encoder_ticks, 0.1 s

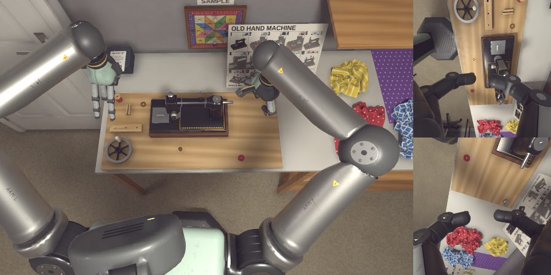R joints 141 33 -133 95 -77 40 114, 544 -269 378, 0 0 -100, 89 45 0, 30, tips 0 -25 129, 23 102 129, 0 23 131, -23 103 129. L joints 146 21 -133 90 -75 51 -40, 544 196 438, -1 1 -100, 100 -9 -1, 16, tips 0 17 129, 23 -103 129, 0 -16 130, -23 -102 129. Torso joints 766. Base. Camera 118 -118 1199, 34 2 -94, 4 -100 -1
3653,2425,535,3131,1173,2498,3345,30,0,-25,129,23,102,129,0,23,131,-23,103,129,3711,2287,529,3072,1193,2626,1589,16,0,17,129,23,-103,129,0,-16,130,-23,-102,129,766,0,0,2048

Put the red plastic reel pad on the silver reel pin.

3653,2426,536,3132,1173,2497,3345,31,0,-25,129,23,103,129,0,23,131,-23,103,129,3711,2286,529,3072,1193,2626,1589,16,0,18,129,23,-102,129,0,-17,130,-23,-102,129,766,-1,0,1973
